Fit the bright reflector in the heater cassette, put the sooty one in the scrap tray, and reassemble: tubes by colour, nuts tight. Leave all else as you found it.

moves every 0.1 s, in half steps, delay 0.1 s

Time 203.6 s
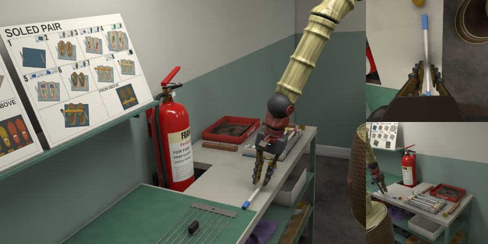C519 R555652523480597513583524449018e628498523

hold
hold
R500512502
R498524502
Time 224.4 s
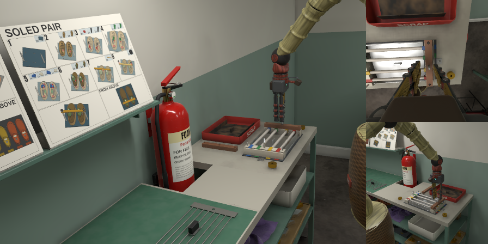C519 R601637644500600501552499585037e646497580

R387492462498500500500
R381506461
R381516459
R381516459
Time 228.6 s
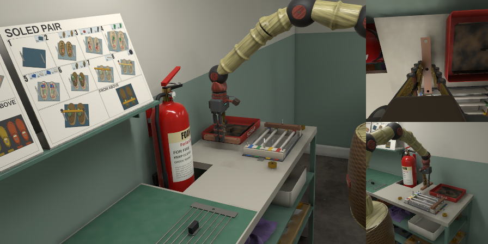C519 R531645618499600500552500585023e606517574

R598438437
R602448435
R605458432
R603466432
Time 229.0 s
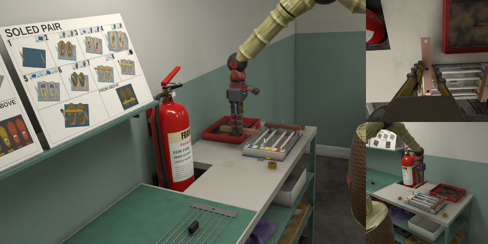C519 R551633605499600501553500585023e622500565

R600484435
R589502443
R561524461
R532532481500498498500
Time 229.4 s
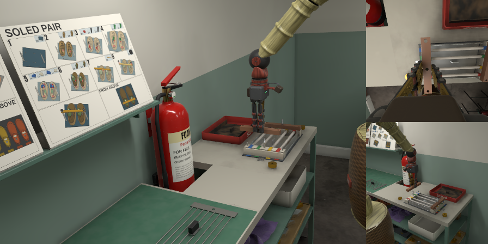C519 R570631593499600501553500585023e636490556

R511526494
hold
hold
hold
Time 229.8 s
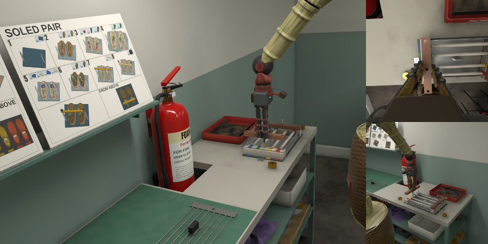C519 R572636592500600500552500586023e636491556

hold
hold
hold
hold
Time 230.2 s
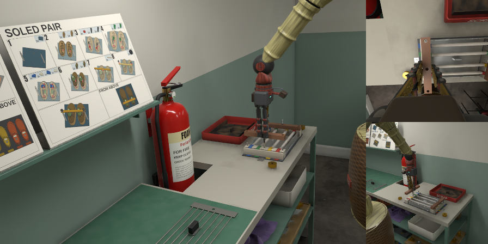C519 R572635592500600500552500585023e636491556

hold
R502496500
R502500500
R502504500
R502506500
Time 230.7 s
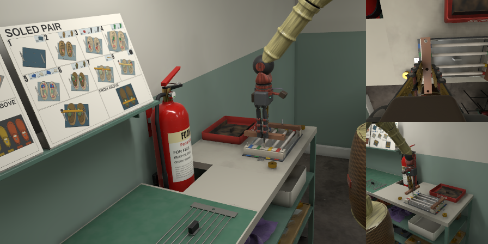C519 R572636592500600500552500586023e636491556

R502504500
R502504500
R502506500
R502508500
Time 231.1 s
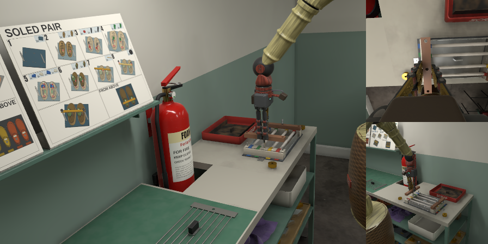C519 R572638592500600500552500585023e635492556

R502508500
R502506500
R502506500
R502508500
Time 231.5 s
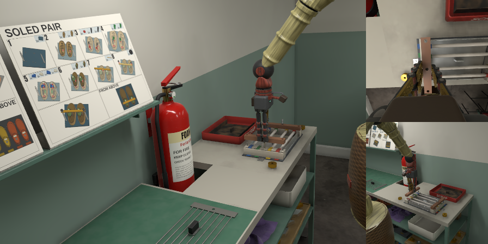C519 R572640592500600500552500585023e634493557

R502508500
R502506500
R502506500
R502506498
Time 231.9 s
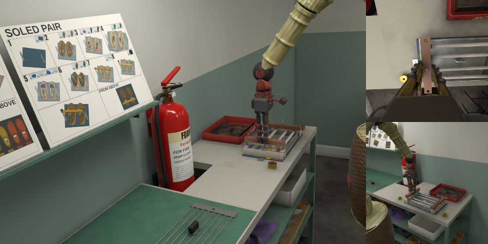C519 R572642592500600500552500585023e633494558

R502506498
R502506500
R502508500
R502508500
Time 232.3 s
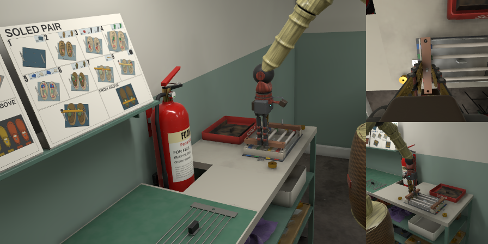C519 R572645592500600501552500586023e632495558

R502508500
R502506500
R502506500
R502504498
